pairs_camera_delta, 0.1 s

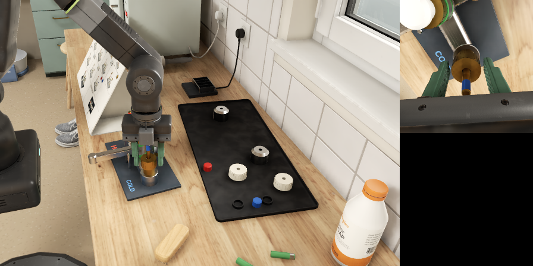R -126 67 944, -4 82 56, 100 1 6, 47. Base. Camera 670, 4 -83 -56

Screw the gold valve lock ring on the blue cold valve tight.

position x=+0 y=-1 z=+0 rotation rx=+0.0 ry=+0.0 rz=+0.0 grip=-40 | base forward=+0 left=+0 turn_left=+0.0
